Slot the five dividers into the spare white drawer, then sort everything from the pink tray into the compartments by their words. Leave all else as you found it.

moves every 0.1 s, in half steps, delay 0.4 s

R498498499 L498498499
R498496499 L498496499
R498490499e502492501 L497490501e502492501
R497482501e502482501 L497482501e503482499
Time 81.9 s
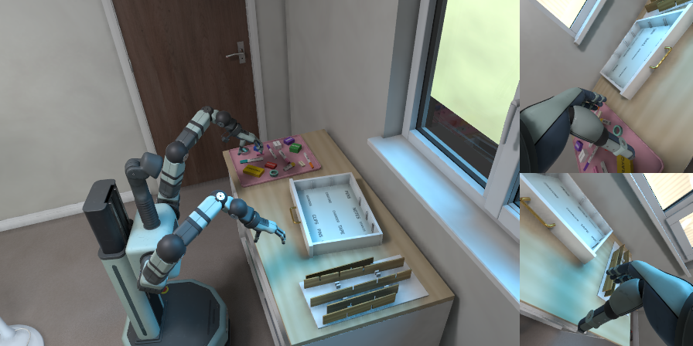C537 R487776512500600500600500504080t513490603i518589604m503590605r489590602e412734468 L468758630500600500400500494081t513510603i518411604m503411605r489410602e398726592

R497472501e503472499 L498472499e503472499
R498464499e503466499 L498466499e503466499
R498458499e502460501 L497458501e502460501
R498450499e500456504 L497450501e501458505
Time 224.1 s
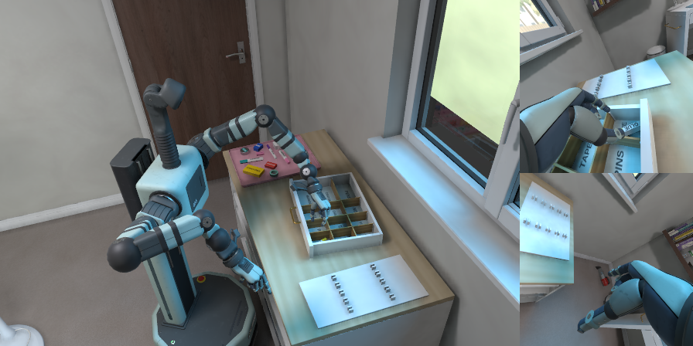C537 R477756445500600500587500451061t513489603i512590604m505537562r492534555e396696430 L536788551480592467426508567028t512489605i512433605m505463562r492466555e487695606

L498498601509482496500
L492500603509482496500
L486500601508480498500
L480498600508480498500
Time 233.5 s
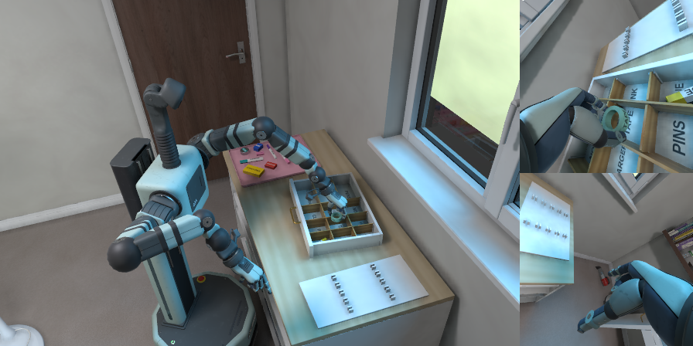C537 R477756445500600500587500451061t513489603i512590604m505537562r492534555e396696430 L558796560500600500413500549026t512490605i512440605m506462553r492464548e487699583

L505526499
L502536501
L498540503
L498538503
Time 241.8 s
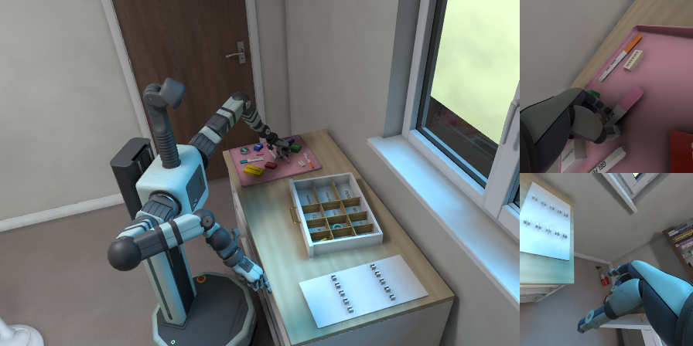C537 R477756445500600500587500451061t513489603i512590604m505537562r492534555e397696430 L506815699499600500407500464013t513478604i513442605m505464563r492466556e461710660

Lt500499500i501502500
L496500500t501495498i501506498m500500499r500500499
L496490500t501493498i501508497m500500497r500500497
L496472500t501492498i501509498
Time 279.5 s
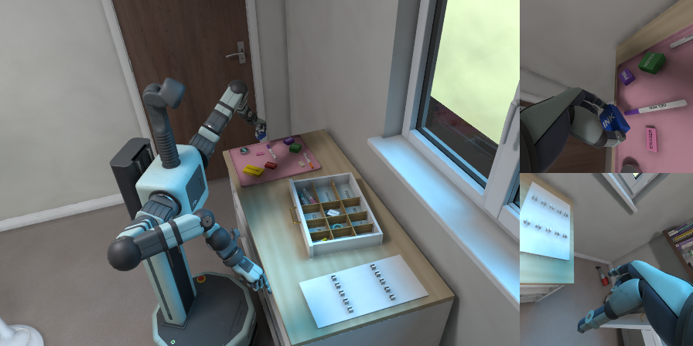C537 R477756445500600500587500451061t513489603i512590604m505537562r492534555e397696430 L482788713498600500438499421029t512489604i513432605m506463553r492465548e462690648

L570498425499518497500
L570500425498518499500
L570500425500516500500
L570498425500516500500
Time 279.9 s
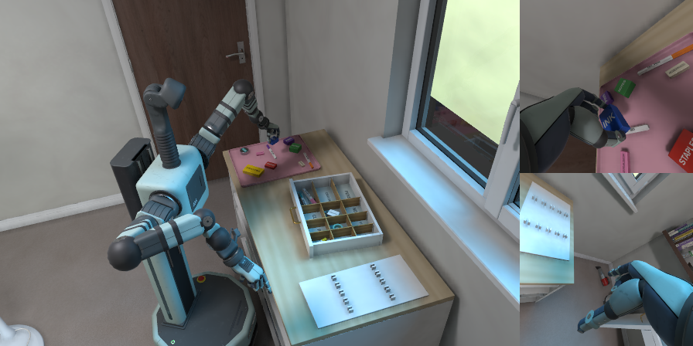C537 R477756445500600500587500451061t513489603i512590604m505537562r492534555e397696430 L498788696499600501428500430029t512489604i513432605m506463553r492465547e468686639

L569498423500518500500
L568498422501518498500
L563498421501518498500
L560498419498518499500
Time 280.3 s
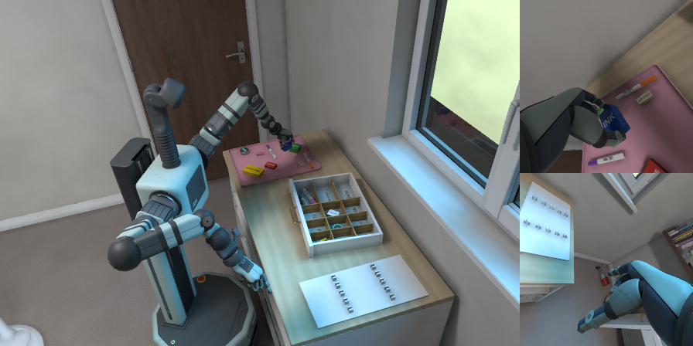C537 R477756445500600500587500451061t513489603i512590604m505537562r492534555e397696430 L514788680499600500420500440029t512489604i513432605m506463553r492464547e474685629

L556500414498518499500
L554498413500518500500
L551498411500518500500
L547498409499518497500
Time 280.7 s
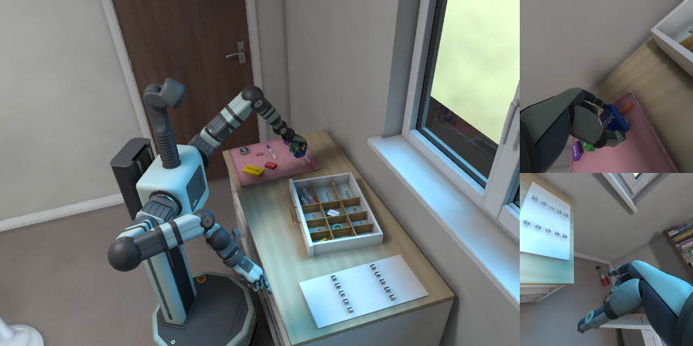C537 R477756445500600500587500451061t513489603i512590604m505537562r492534555e396696430 L529788662500600501412500452029t512489604i513432605m506463553r492464547e479685619

L542500406499520497500t502488499
L539498404500520500500
L534498404500518500500
L530500404500518500500
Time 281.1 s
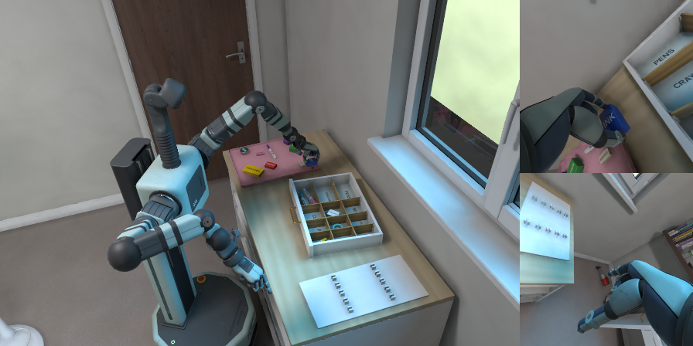C537 R477756445500600500587500451061t513489603i512590604m505537562r492534555e396696430 L541788642500600501406501465029t512489604i513432605m506463553r492464547e482686608

L528498403500518500500
L524498400499518497500
L520498400499520497500
L516500400500520500500
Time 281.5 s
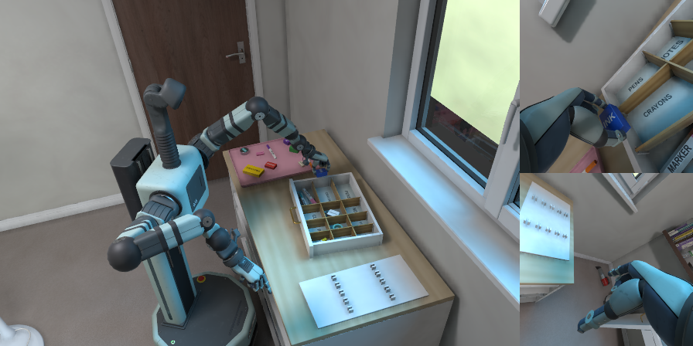C537 R477756445500600500587500451061t513489603i512590604m505537562r492534555e396696430 L549788621500600501402501479029t514489605i513432605m506463553r492464547e483687597

L511500399500518500500
L509498398498518499500
L509498398498518499500
L509498398500518500500e495520450
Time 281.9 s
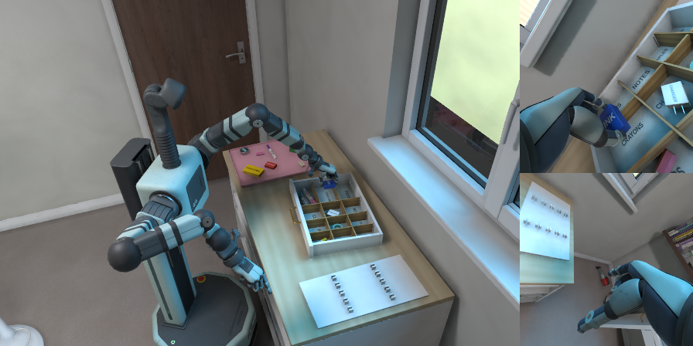C537 R477756445500600500587500451061t513489603i512590604m505537562r492534555e396696430 L555788598501600501400501493029t514489605i513432605m506463553r492464547e483689587

L508498400500518500500
L509498398498518499500
L509500398499518497500e502524473
L508500400499518497500e505526480
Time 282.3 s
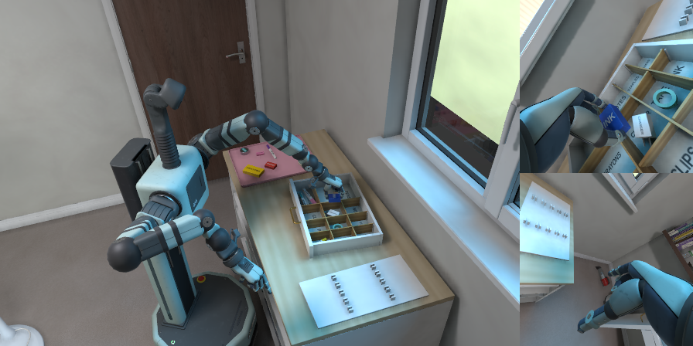C537 R477756445500600500587500451061t513489603i512590604m505537562r492534555e396696430 L557788575502600501400502507029t514489605i513432605m506463553r492464547e481691576

L508508412498516499500e509532485
L506518427500514500500e513538489
L503526455500508500500e515536495
L500528484498504499500t500488499
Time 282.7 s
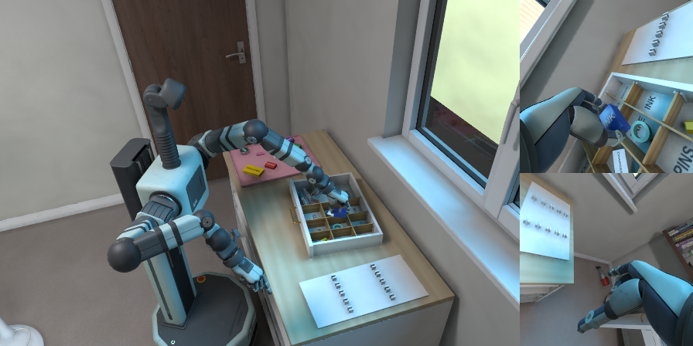C537 R477756444500600500587500451061t513489603i512590604m505537562r492534555e396696430 L560788552503600500402503521029t514489605i513432605m506463553r492464547e481696570

L498518499
hold
hold
hold
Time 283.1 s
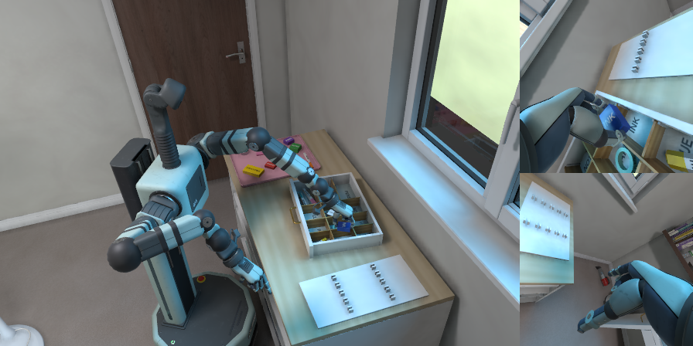C537 R477756444500600500587500451061t513489603i512590604m505537562r492534555e396695430 L561794541502600500404502528029t514489605i513432605m506463553r492464547e483703568

L499498502
hold
hold
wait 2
L498498503
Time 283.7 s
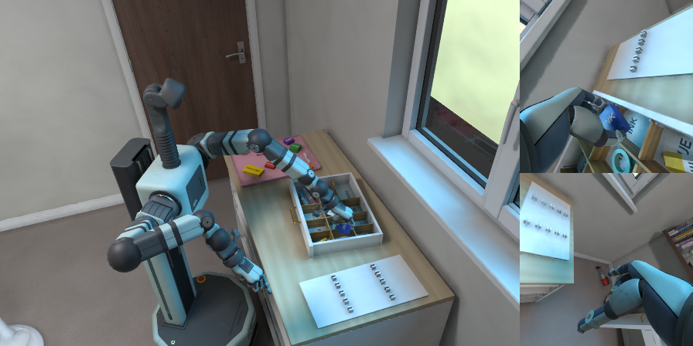C537 R477756445500600500587500451061t513489603i512590604m505537562r492534555e396695430 L561794541503600500404503528029t513489605i513432605m506463553r492464547e483703568

L499498506
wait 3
L497502501502496501500
L497506501503490502500
L497518501502492501500
L499530502500494500500
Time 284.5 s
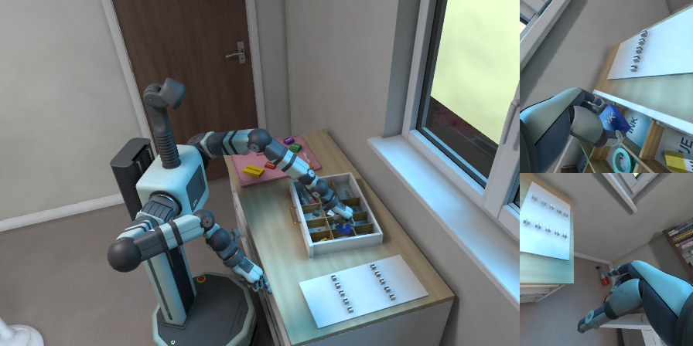C537 R477756445500600500587500451061t513489603i512590604m505537562r492534555e396695430 L561794541503600500404503528029t513489605i513432605m506463553r492464547e483703568

L499540502
L499542502t499488498
L498536503
L498530503
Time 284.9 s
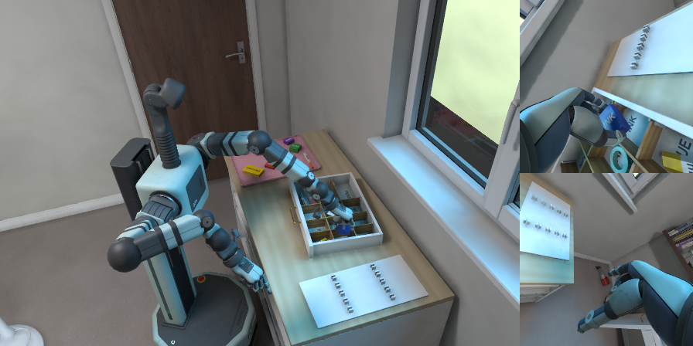C537 R477756444500600500587500451061t513489603i512590604m505537562r492534555e396695430 L561797541502600501403501523029t513489605i513432605m506463553r492464547e484706567

L498524503
L499520502t501491499i501510499
L499510502t500497500i500503500
L498504503t500501500i500499500
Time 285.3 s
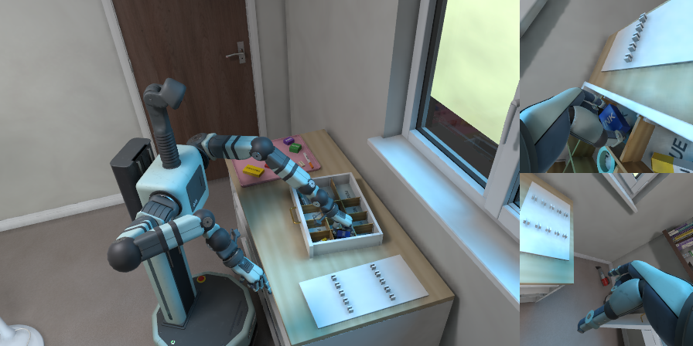C537 R477756445500600500587500451061t513489603i512590604m505537562r492534555e396695430 L561806541502600501402501522029t512489604i513432605m506463553r492464547e485713566

hold
Lt500501500i500499500
Li500499500
Lt500503500i500497500
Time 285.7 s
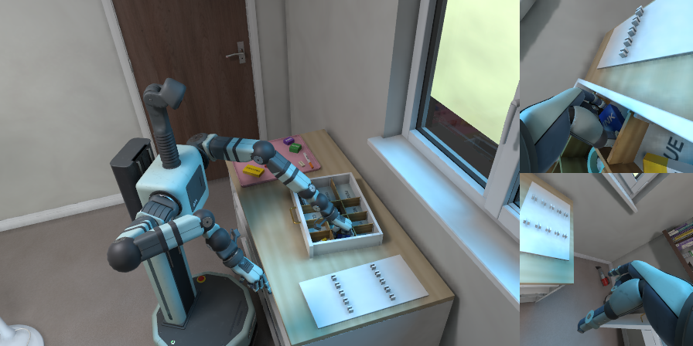C537 R477756445500600500587500451061t513489603i512590604m505537562r492534555e396695430 L561810541502600501402501522030t512490604i513431605m506463553r492464547e486716566

L499496502
L499484502m500500501r500500501
L499468502t501502500i500501500m500501505r500501504
L497444501t501501500i500501500m500500505
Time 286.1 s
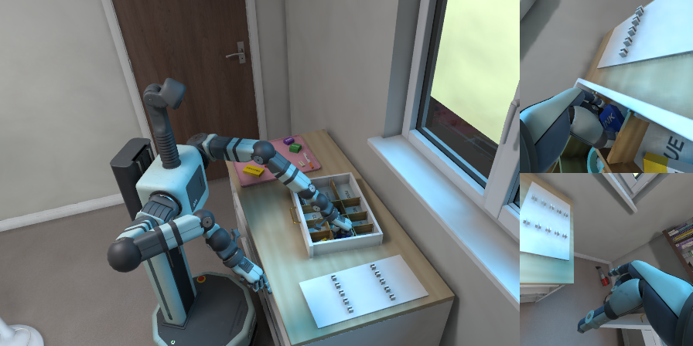C537 R477756445500600500587500451061t513489603i512590604m505537562r492534555e396695430 L561810541502600501402502522033t512491604i513429605m506463553r492464547e486716566

L497426505t501502500i500499500m500500505r500501505
L495416520500492500500t500504500i500496500m500500505r500501504
L491422539500484500500r500501504
L487450560500474500500
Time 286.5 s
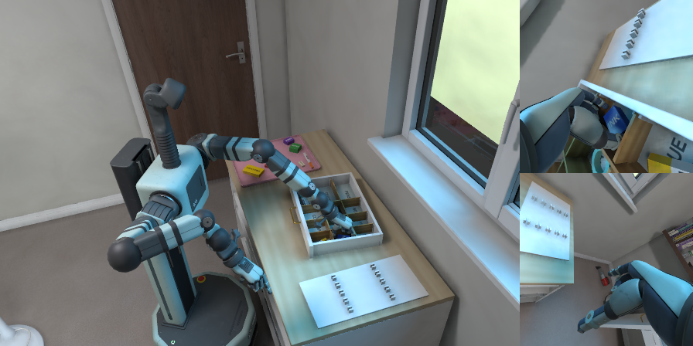C537 R477756445500600500587500451061t513489603i512590604m505537562r492534555e396695430 L561806541502600501402501522036t512494604i513427605m506463556r492465549e485710566

L485482575500466500500m500500501
L484498581500462500500
L486500582500462500500
L485500584500464500500
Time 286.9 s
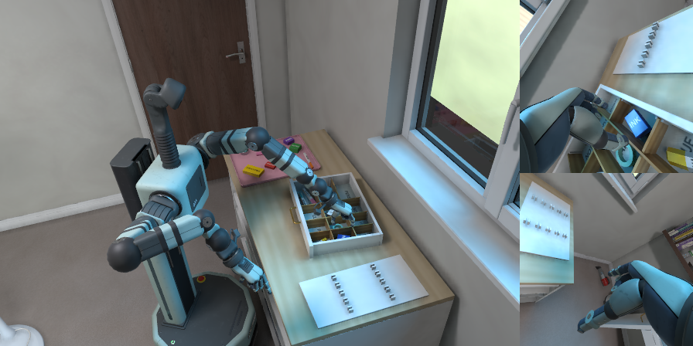C537 R477756444500600500587500451061t513489603i512590604m505537562r492534555e396695430 L560789547502600501401502514041t512497604i513424605m506463561r492466555e480696569

L483500583500464500500
L483498583499462502500
L483498583499462502500
L483500583502464501500
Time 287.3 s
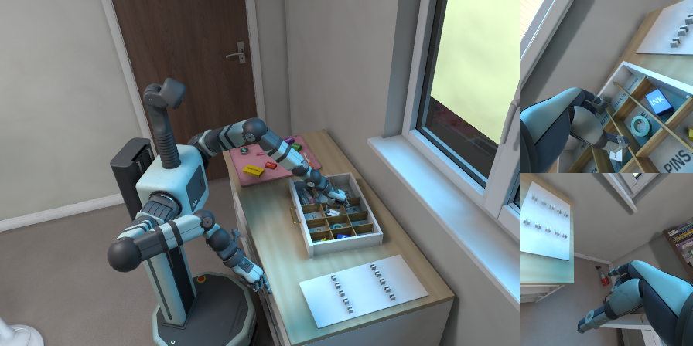C537 R477756445500600500587500451061t513489603i512590604m505537562r492534555e396695430 L557788564502600502401502485042t512498604i513424605m506463562r492466555e480692572

L484500581502464501500
L481500582500464500500
L479498583500464500500
L474498582500462500500e505500519
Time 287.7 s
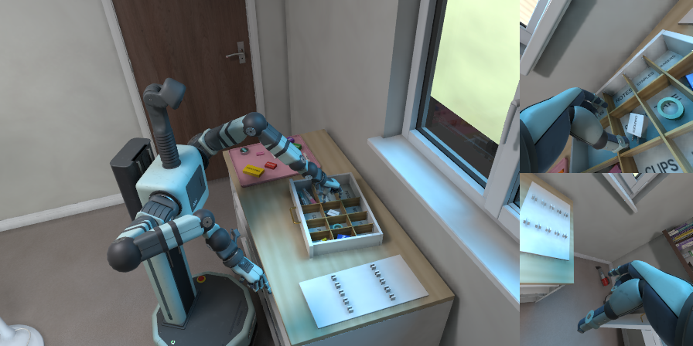C537 R477756445500600500587500451061t513489603i512590604m505537562r492534555e396695430 L553788582501600501409501458042t512498604i513424605m506463562r492466555e480690577

L472498581500462500500
L468500581500464500500
L466500580500464500500
L463500581500462500500
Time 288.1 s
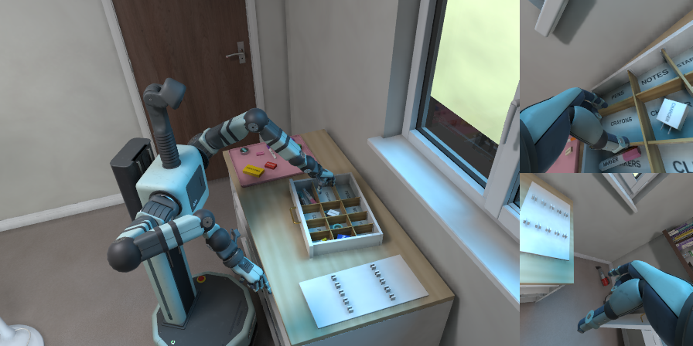C537 R477756445500600500587500451061t513489603i512590604m505537562r492534555e396696430 L549788600500600502425501434042t512498604i513424605m506463562r492466555e481689583

L461498581500464500500
L456500578500464500500
L453500579500462500500
L450498580500464500500
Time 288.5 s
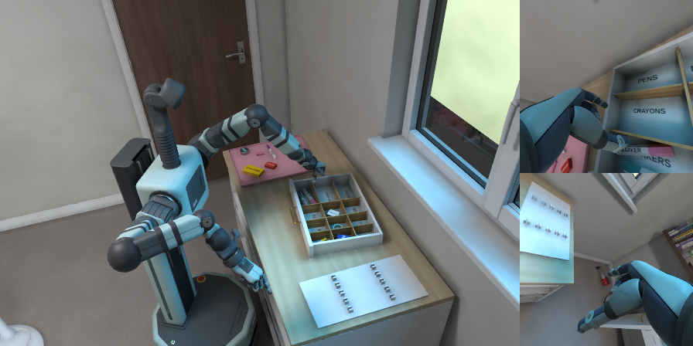C537 R477756445500600500587500451061t513489603i512590604m505537562r492534555e396696430 L542788618500600501447501416042t512498604i513424605m506463562r492466555e482688590

L446498579500464500500
L441500579500462500500
L439500578500462500500
L435498578500464500500
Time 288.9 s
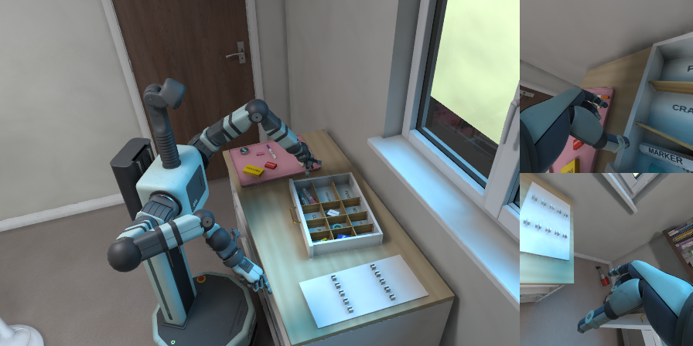C537 R477756445500600500587500451061t513489603i512590604m505537562r492534555e396696430 L532788635500600501473501404042t512498604i513424605m506463562r492466555e482686598

L431498577500464500500
L426498577500464500500
L424500576500464500500
L423500575500464500500
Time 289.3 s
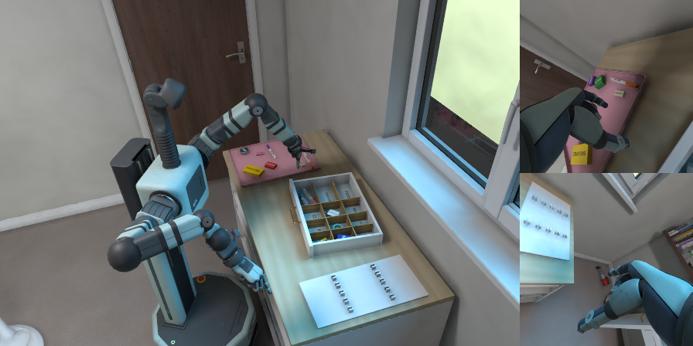C537 R477756445500600500587500451061t513489603i512590604m505537562r492534555e396696430 L519788653500600501501501400042t512498604i513424605m506463562r492466555e481685609

L421498574500464500500
L421498574500464500500
L418498575500464500500
L418498575500464500500
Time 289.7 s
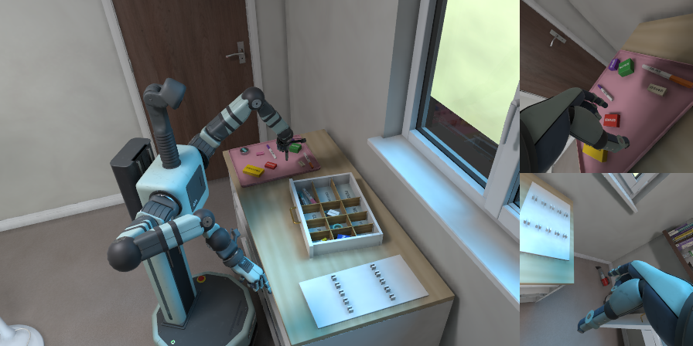C537 R477756445500600500587500451061t513489603i512590604m505537562r492534555e396696430 L503788669500600500528500404042t512498604i513424605m506463562r492466555e477685621

L421498574500464500500
L419498573502464501500
L419498573503464499500
L419498573501464498500
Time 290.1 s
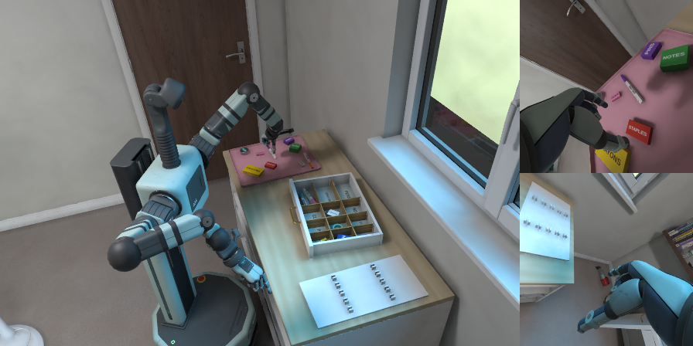C537 R477756445500600500587500451061t513489603i512590604m505537562r492534555e396696430 L485788686500600500554500416042t512498604i513424605m506463562r492466555e472685633

L420500571500464500500
L426510565500468500500
L436522557500472500500
L460530536500482500500
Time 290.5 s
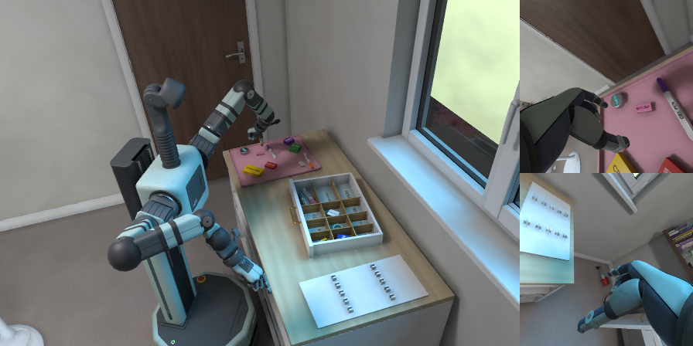C537 R477756445500600500587500451061t513489603i512590604m505537562r492534555e397696430 L468788702500600500575500434042t512498604i513424605m506463562r492466555e466689644

L482530515
L495518501
hold
hold
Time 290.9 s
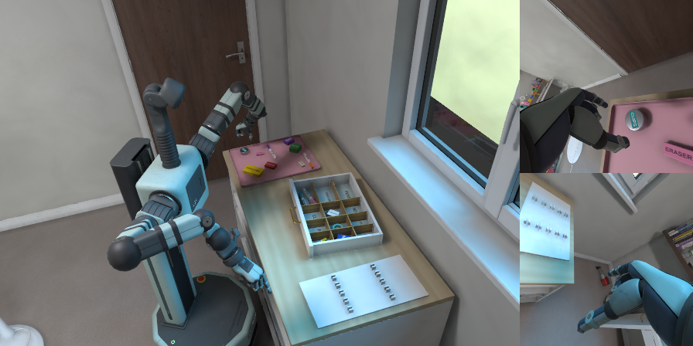C537 R477756445500600500587500451061t513489603i512590604m505537562r492534555e397696430 L453792715500600499588500453042t512498604i513424605m506463562r492466555e462697654

L498498499
hold
hold
hold
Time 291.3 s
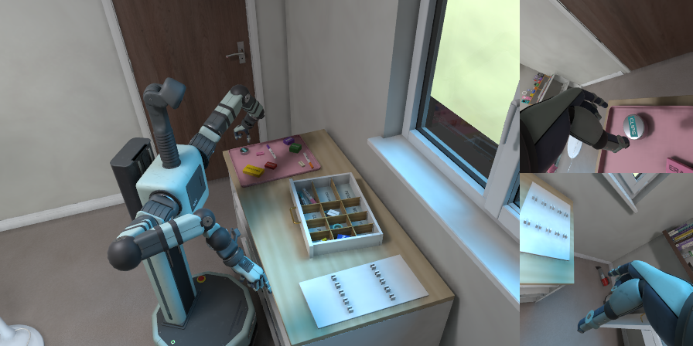C537 R477756445500600500587500451061t513489603i512590604m505537562r492534555e397696430 L452795716500600500589500454042t512498604i513424605m506463562r492466555e462699655

hold
L498498496
hold
L499498497
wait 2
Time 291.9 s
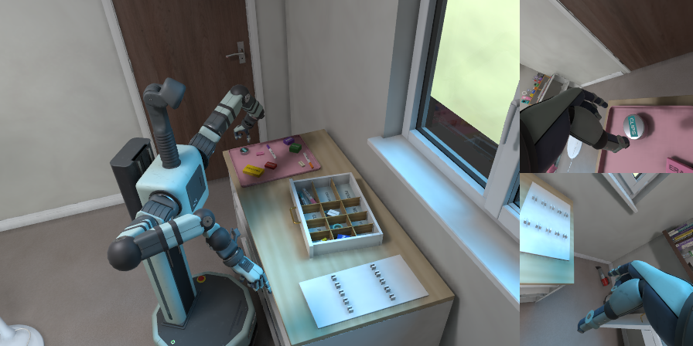C537 R477756445500600500587500451061t513489603i512590604m505537562r492534555e397696430 L452795716500600500589500454042t512498604i513424605m506463562r492466555e462699655

L498512499500498500500t500502500i500498500
L500528500
L502542501499498502500
L502550501t500498500i500501500
L499548502t500499500i500501500
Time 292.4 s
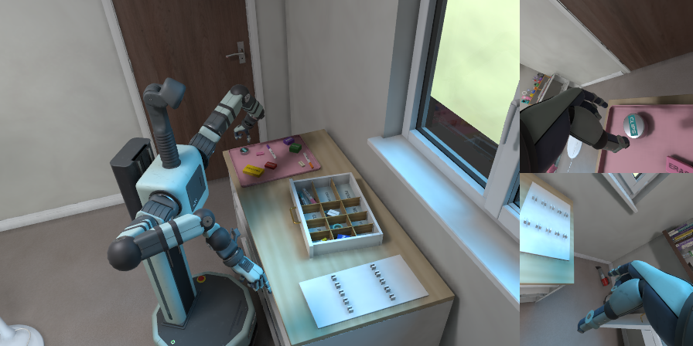C537 R477756445500600500587500451061t513489603i512590604m505537562r492534555e397696430 L452796716500600500589500454042t512498604i513424605m506463562r492466555e462700655

L497542501t500494501i500505501r500500499
L498532499t500499500i500501500r499500500
L498522499t500496500i500503500
L498512499r500500501
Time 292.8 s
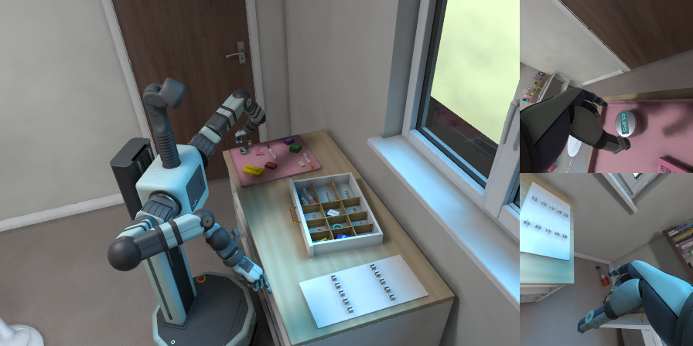C537 R477756445500600500587500451061t513489603i512590604m505537562r492534555e397696430 L453806716499600499589501455043t512499604i513423605m506463562r492466555e463708658

L498504499t500497500i500503500
Lt500497500i500503500
L498500499t500497500i500503500
Lt500497500i500503500
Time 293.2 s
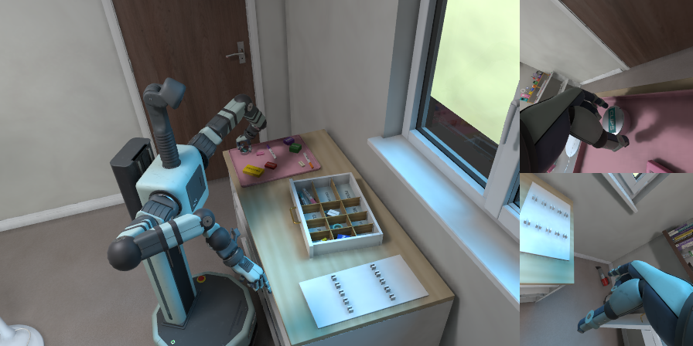C537 R477756445500600500587500451061t513489603i512590604m505537562r492534555e397696430 L453812716499600499589501455038t512496605i513426606m506463562r491466555e463713659

Lt500497500i500504500
Lt500497500
Lt500496500i500500499
Lt500497500i500502500
